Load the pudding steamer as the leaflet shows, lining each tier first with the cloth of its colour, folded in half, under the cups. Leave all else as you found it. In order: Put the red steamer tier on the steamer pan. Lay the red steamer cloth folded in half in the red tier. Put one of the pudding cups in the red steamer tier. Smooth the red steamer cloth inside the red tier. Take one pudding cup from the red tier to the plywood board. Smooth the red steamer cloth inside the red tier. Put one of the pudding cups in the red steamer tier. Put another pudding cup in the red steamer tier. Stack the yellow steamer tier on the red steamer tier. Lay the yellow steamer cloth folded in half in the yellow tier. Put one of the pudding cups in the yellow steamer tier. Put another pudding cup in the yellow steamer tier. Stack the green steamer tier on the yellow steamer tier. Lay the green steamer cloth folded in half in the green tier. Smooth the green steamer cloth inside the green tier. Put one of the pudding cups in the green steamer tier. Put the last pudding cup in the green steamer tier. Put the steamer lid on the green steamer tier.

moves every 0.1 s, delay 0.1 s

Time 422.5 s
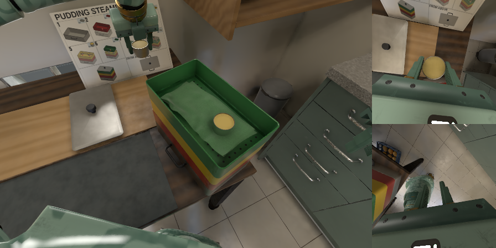C555 R596584291500600500598500479029e637532231 L466574374488594533594500535050e413524314 E512555

L520475474
L523481473
L526489472
L530496471
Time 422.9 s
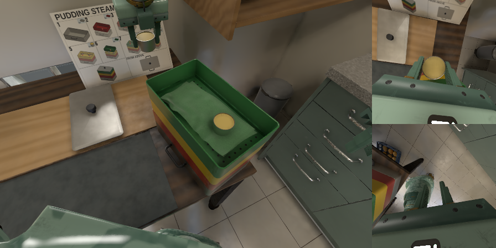C555 R596584291500600500598500479029e637532231 L475563363488594532594500535050e416516313 E512555

L531499471
L531499471500500500500
L531499471
L531499472
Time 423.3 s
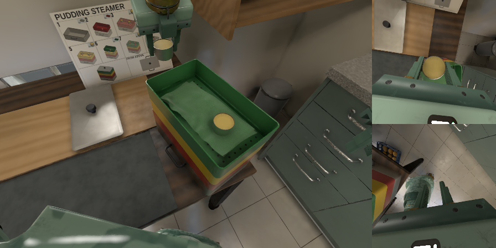C555 R596584291500600500598500479029e637532231 L489562350488594532594500535050e425510314 E512555

L530500472
L528503473
L522512479
L514521487
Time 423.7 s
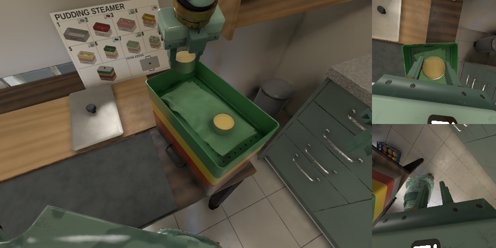C555 R596584291500600500598500479029e637532231 L502563338488594532594500535050e436505313 E512555

L506528494e508516507
L501529498e503520508
L500524499e502516506
L500518499e501511504
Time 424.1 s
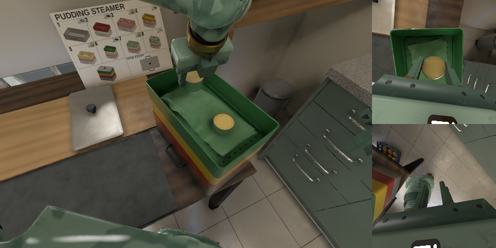C555 R596584291500600500598500479029e637532231 L506574335488594532594500535050e441510316 E512555

L499512499e500510503
L499509500
L500508500
L500508499
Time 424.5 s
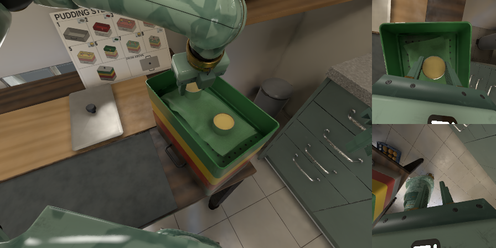C555 R596584291500600500598500479029e637532231 L506581335488594532594500535050e441515317 E512555

hold
hold
hold
L500500500
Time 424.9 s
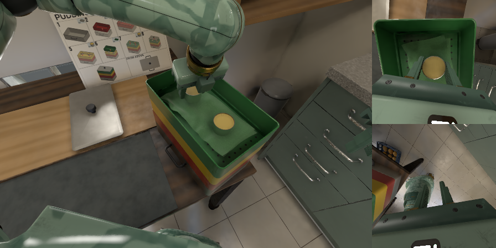C555 R596584291500600500598500479029e637532231 L506583335488594532594500535050e441516318 E512555

hold
hold
L499501499
L499503499
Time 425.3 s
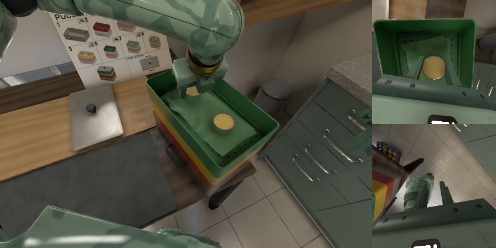C555 R596584291500600500598500479029e637532231 L506583335488594532594500535050e441516318 E512555

L500504500
L500504500
L500503499
L500502499
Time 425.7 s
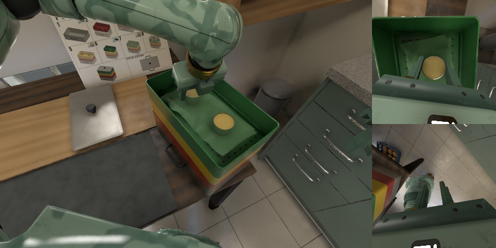C555 R596584291500600500598500479029e637532231 L506585335488594532594500535050e441517318 E512555

L500502500
L499501500
hold
hold
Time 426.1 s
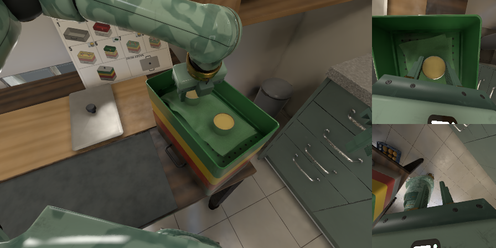C555 R596584291500600500598500479029e637532231 L506586335488594532594500535050e441518318 E512555

L500499499
hold
hold
hold
L499500499
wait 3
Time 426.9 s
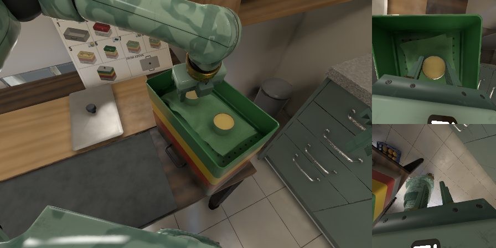C555 R596584291500600500598500479029e637532231 L506586335488594532594500535050e441518318 E512555

L500499499500500500510
L500499499500500500504
L500499500500500500509
hold
hold
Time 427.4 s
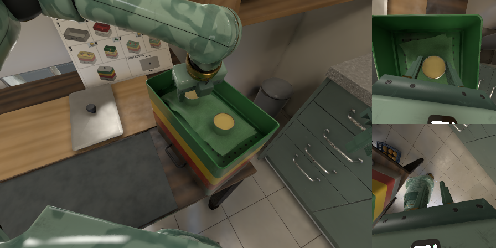C555 R596584291500600500598500479029e637532231 L506586335488594532594500535067e441518318 E512555

hold
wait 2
L500494499
L500485499
L500472500
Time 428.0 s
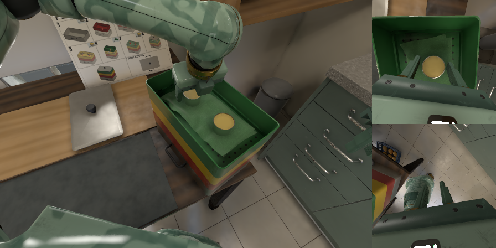C555 R596584291500600500598500479029e637532231 L506584334488594532594500535066e441517318 E512555

L500460500
L496458500
L489464500500501501500
L478476501499502500500e476490494
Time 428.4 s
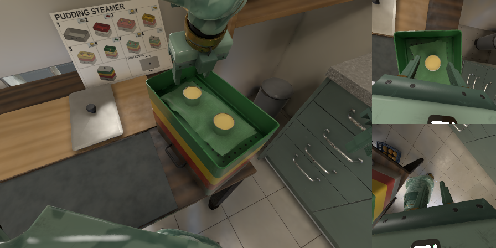C555 R596584291500600500598500479029e637532231 L504568335488594532594500535066e439508315 E512555

L465490501498503500500e462503497
L456499502497503500500
L454502502498503499500
L454503501498503499497
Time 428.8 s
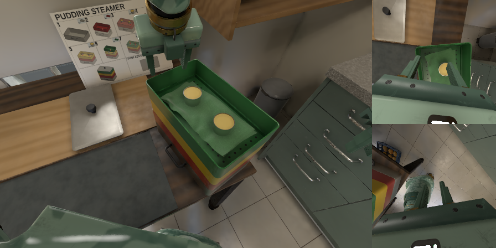C555 R596584291500600500598500479029e637532231 L489564336490595530595500530066e424507312 E512555

L454503502497503500500
L454505503497504500500
L456510505497504500500
L459517507498503500500
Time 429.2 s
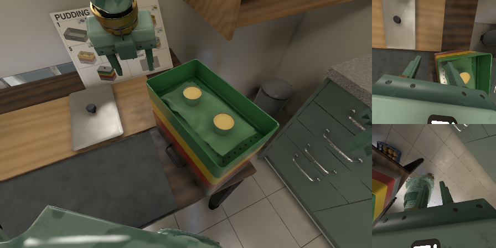C555 R596584291500600500598500479029e637533231 L468566337494596527597499525063e403513306 E512555

L462523510498503500500
L464525511498504500496
L464526511498504500500
L464526511498504500500
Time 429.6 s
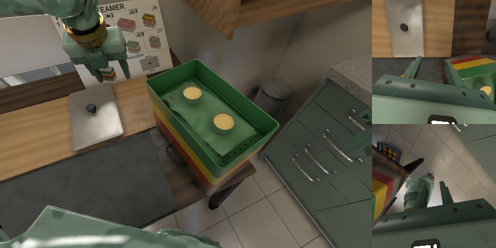C555 R596584291500600500598500479029e637533231 L451576342495597524598500519059e389524299 E512555

L464526512498504500500
L464526512498504500496
L464526512498504500500
L464526511498504500500
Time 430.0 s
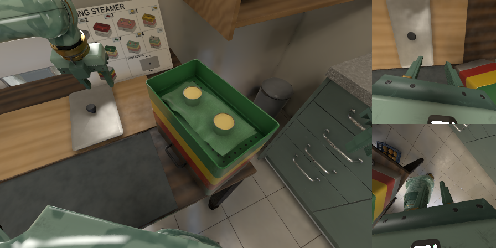C555 R596584291500600500598500479029e637532231 L435588347497598521599500513055e380532291 E512555

L464526511498504500500
L465527512499504500497
L467528511499504500500
L472529509499503500500
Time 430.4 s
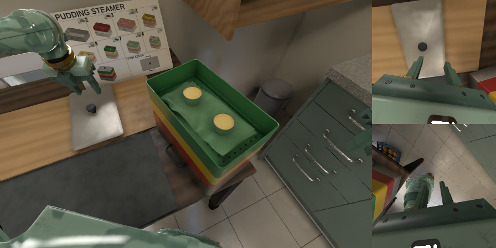C555 R596584291500600500598500479029e637532231 L419601353498598518600500506052e376537286 E512555

L480530507
L487527504
L492521503
L496513502
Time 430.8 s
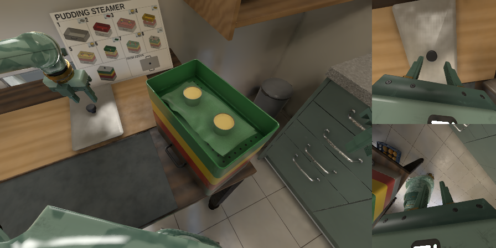C555 R596584291500600500598500479029e637532231 L411613355499599517600501504052e376541285 E512555

L499505500
hold
hold
L500503500
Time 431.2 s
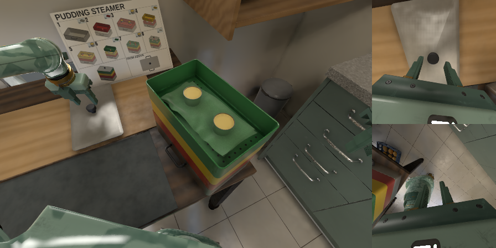C555 R596584291500600500598500479029e637533231 L410616356499598518600501504052e376542285 E512555

L500508500
L500513500
L499516500
L499516500
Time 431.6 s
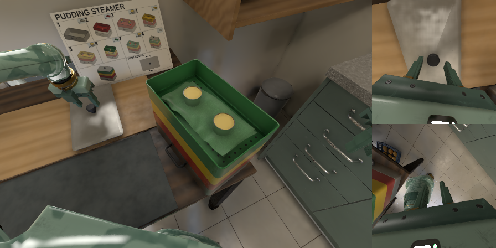C555 R596584291500600500598500479029e637532231 L410620356499598518600501504052e377543286 E512555

L499513500
L499510500
L500507500
hold
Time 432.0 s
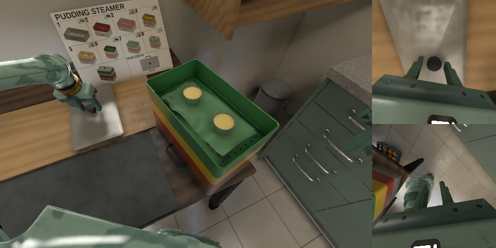C555 R596584291500600500598500479029e637532231 L410626356499598517600501504052e378545287 E512555

hold
L500500499500500499489
hold
hold
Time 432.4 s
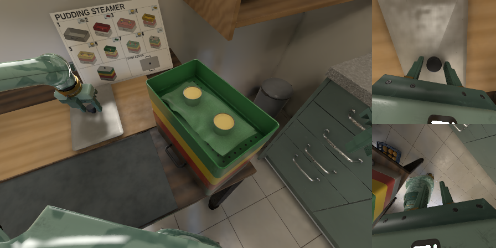C555 R596584291500600500598500479029e637532231 L410627356499598517600500504041e378546287 E512555

L500499500
L500499500500500500488
hold
hold
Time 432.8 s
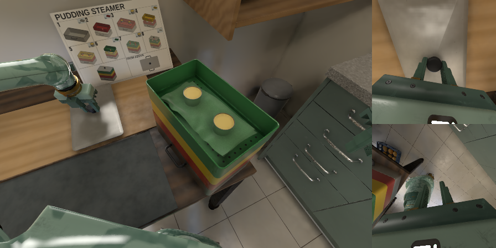C555 R596584291500600500598500479029e637532231 L410627356499598517600500504033e378546287 E512555

L500499500500500500490
L500499500500500500490
L500499500500500500490
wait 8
L500499500
hold
hold
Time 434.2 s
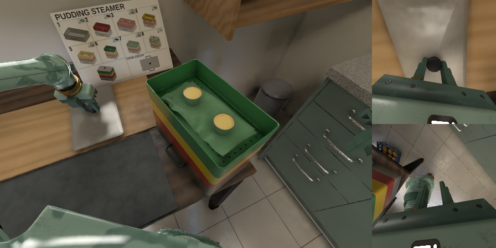C555 R596584291500600500598500479029e637532231 L410627356499598517600500504033e378546287 E512555

L500497499
L500494499
L500490500
L501489499
L501487499
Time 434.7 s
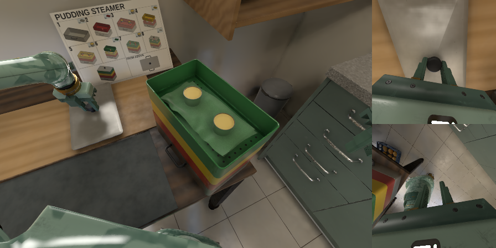C555 R596584291500600500598500479029e637532231 L410625356499598517600500504033e377545286 E512555

L501487499
L500489499
L500490499
L501487498
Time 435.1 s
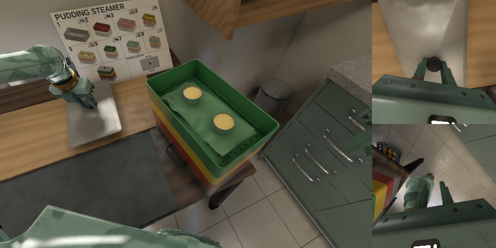C555 R596584291500600500598500479029e637532231 L410620356499598517600500504033e377544286 E512555

L503482497500499500500
L503475496
L504468495500499501500
L504465495
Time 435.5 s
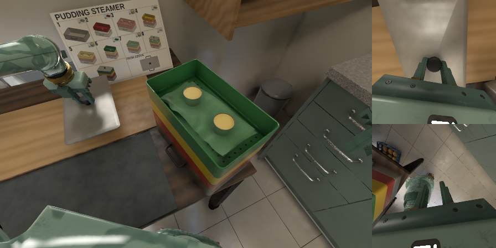C555 R596584291500600500598500479029e637532231 L411612355499598517600500505033e375542284 E512555

L505465495500499500500
L505466495
L505465495500499500500
L505465494500498500500
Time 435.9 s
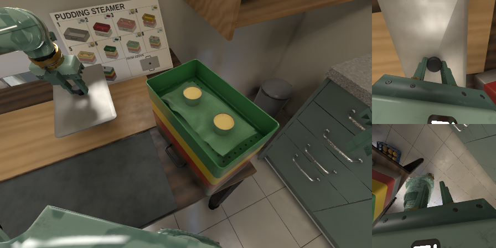C555 R596584291500600500598500479029e637532231 L413597353499598517600500507033e374538282 E512555

L505465494e499489499
L504466495500499500500
L505465495500499500500
L506466495500499500500
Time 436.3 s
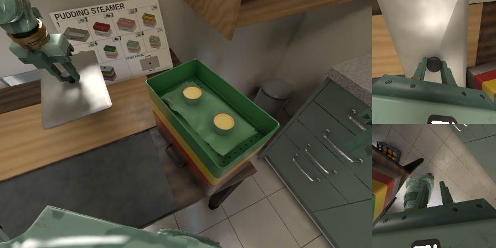C555 R596584290500600500598500479029e637532231 L415582350498598517600500509033e374534281 E512555

L508467494500499500500
L512471493500498500500
L517475493
L523480492500499500500
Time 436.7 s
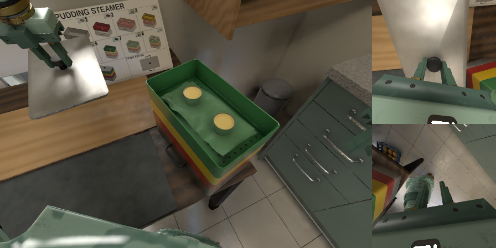C555 R596584290500600500598500479029e637532231 L418568347498598517599500511033e375530282 E512555

L528484491500499500500
L530486490500499500500
L531488490500499500500
L531491490500498500500
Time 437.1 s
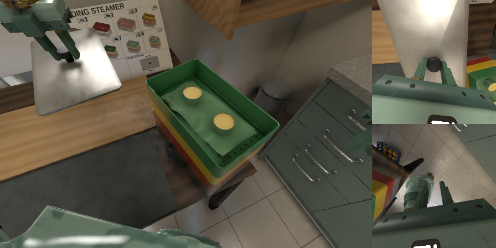C555 R596584290500600500598500479029e637532231 L430561344498598517599500513033e379525287 E512555

L531493490
L532495490500499500500
L533497490500499500500
L533498490
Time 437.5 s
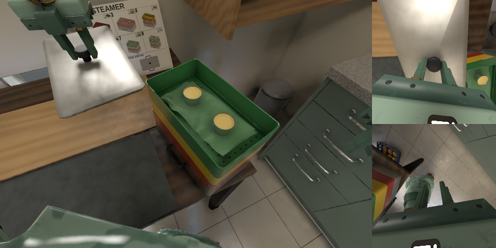C555 R596584290500600500598500479029e637532231 L444558339497598517599501516033e385520294 E512555

L532499490500499500500
L532499490
L533499490500499499500
L533499490500499499500
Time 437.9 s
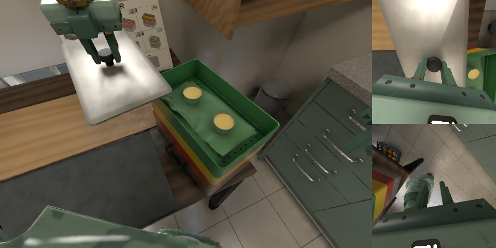C555 R596584290500600500598500479029e637532231 L459558335496598517598501518033e394515300 E512555

L532498491500499500500
L532498491500499500500
L533499490
L533499490501499500500
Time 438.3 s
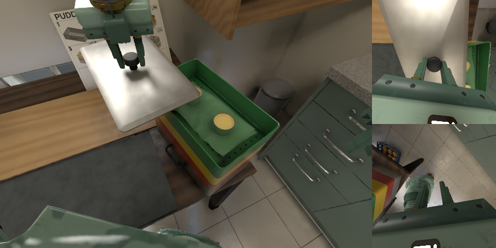C555 R596584290500600500598500479029e637532231 L474558331496599517598501520033e405510306 E512555

L532499491
L533498490500499499500
L533498490500499499500
L532499490
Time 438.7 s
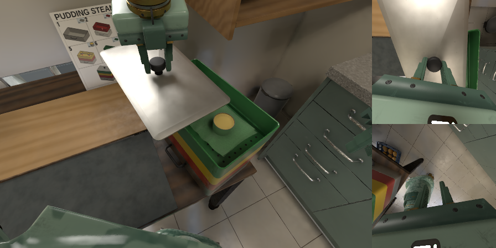C555 R596584290500600500598500479029e637532231 L489558327496598517598501521033e418505310 E512555

L532499490500499500500
L532499491
L532499491501499499500e531498503
L528500492501499499500
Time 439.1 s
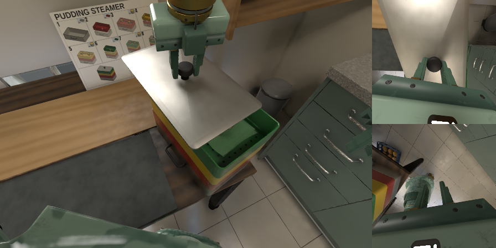C555 R596584290500600500598500479029e637532231 L503558323495598517597501523033e433502312 E512555

L522502493
L514505495
L507506498
hold
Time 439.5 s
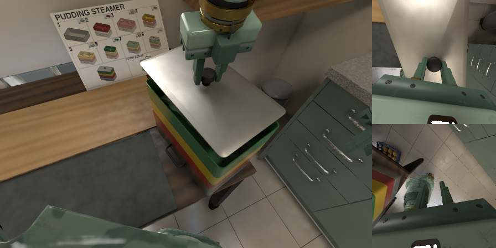C555 R596584291500600500598500479029e637533231 L514560320496598517597500524033e443503313 E512555

L500500499
hold
hold
hold
hold
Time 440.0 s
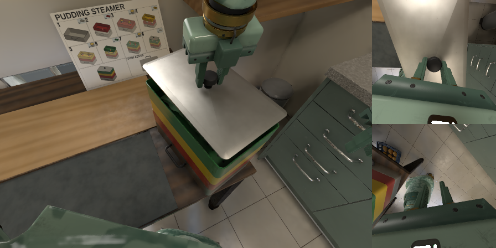C555 R596584291500600500598500479029e637533231 L514561320496598517597500524033e444503313 E512555

L499499499500499500500
hold
L499499499
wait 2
L500501499
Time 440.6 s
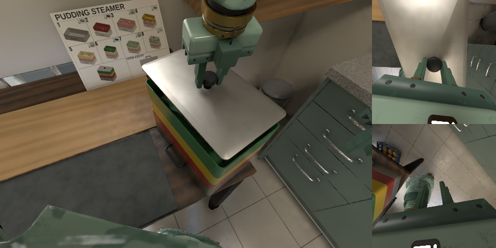C555 R596584291500600500598500479029e637533231 L514562320496598517597500525033e443503313 E512555

L500503499
L500504499499501500500
L500506499
L500507499499500499500
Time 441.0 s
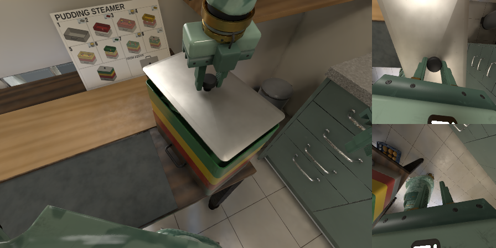C555 R596584291500600500598500479029e637533231 L514563320496599516597500524033e444504313 E512555

L500506499
L499505499
L499505499
L500504499499500499500
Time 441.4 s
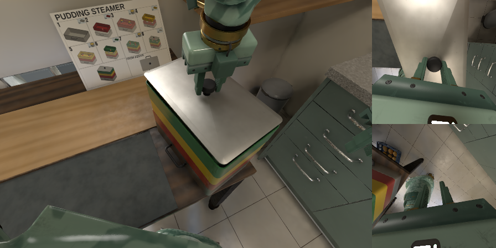C555 R596584291500600500598500479029e637533231 L514567320497599516597500524033e443506314 E512555

L500502499
hold
hold
L500500499
L500501500
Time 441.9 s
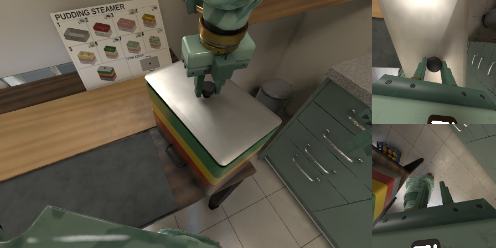C555 R596584291500600500598500479029e637533231 L514568320497599515597499524033e443508315 E512555

L500502500
L500502499
L500502499
L500503499
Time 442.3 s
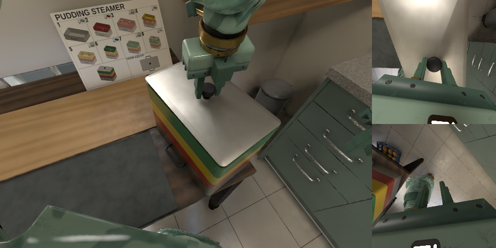C555 R596584291500600500598500479029e637533231 L514569320497599515597499524033e443508315 E512555

L500503499
L499502500
L499501500
L500502500
hold
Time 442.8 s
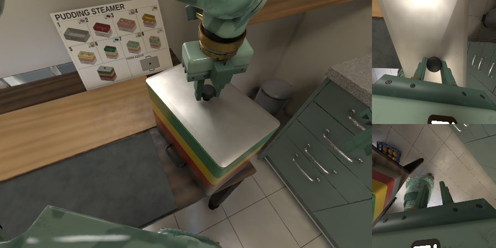C555 R596584291500600500598500479029e637533231 L514571320498599515597499524033e443509316 E512555

hold
L500502500500500500510
L500502500500500500527
hold
L500498499
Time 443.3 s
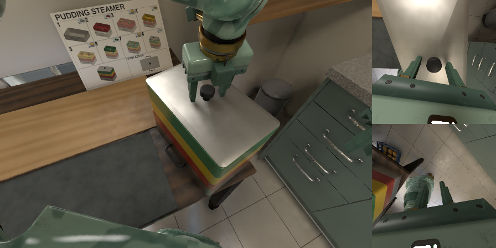C555 R596584291500600500598500479029e637533231 L514571320497599515597499524060e443509316 E512555

L499491499
L499482499
L499473499e499486494
L497468499e499485493
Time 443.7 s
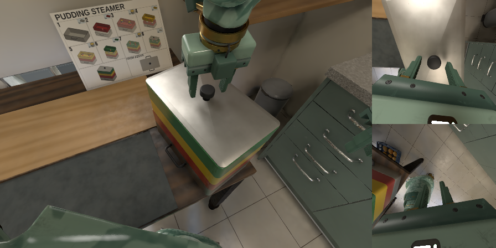C555 R596584291500600500598500479029e637532231 L514566319498599515597499524060e443507315 E512555

L488475498500501501500
L477486497501502501500
L469495496501503500500
L464500495501504500500
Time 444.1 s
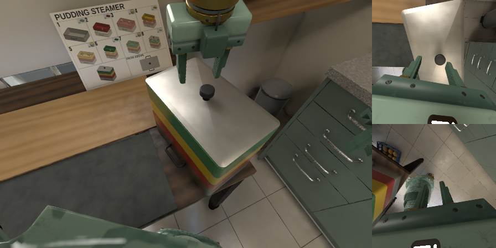C555 R596584291500600500598500479029e637532231 L507556319497599516598499522060e437501312 E512555

L462502495502504501500
L462502494501503501500
L463502494501503501500e462509493
L462502494501504501500
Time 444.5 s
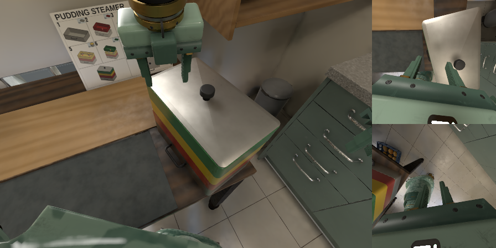C555 R596584291500600500598500479029e637532231 L491557317498598518599499516060e421502309 E512555

L462502494501504501500
L462502494501504501500
L462502494501504501500
L463502495501504501500
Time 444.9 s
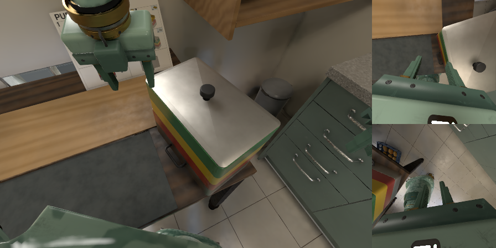C555 R596584290500600500598500479029e637532231 L474558314499598521599499510060e404507304 E512555

L463502495501503501500
L462502495501503501500
L462502494501504501500
L463502494501504501500
